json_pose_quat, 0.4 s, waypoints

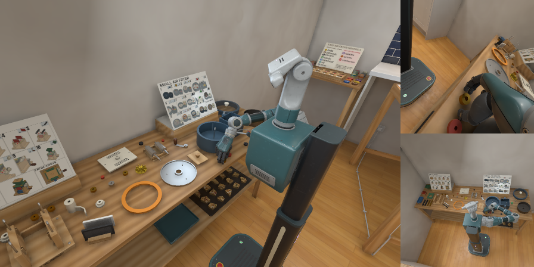R 355 -106 15, 1 0 -100, -17 98 0, 44, tips 15 17 124, 24 76 125, 7 76 125, -10 40 66, -21 39 60. Base. Camera -185 684 815, 57 -61 -55, -71 -71 5
{"arm": {"position": [0.355, -0.106, 0.015], "rotation": [0.006, -0.087, 0.996, -0.002], "gripper": 0.044, "thumb": [0.015, 0.017, 0.124], "index": [0.024, 0.076, 0.125], "middle": [0.007, 0.076, 0.125], "ring": [-0.010, 0.040, 0.066], "little": [-0.021, 0.039, 0.060]}, "base": [0.000, 0.000, 0.000]}

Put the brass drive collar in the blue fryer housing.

{"arm": {"position": [0.355, -0.105, 0.015], "gripper": 0.034, "thumb": [0.015, 0.022, 0.124], "index": [0.024, 0.071, 0.125], "middle": [0.007, 0.071, 0.125], "ring": [-0.010, 0.040, 0.067]}}
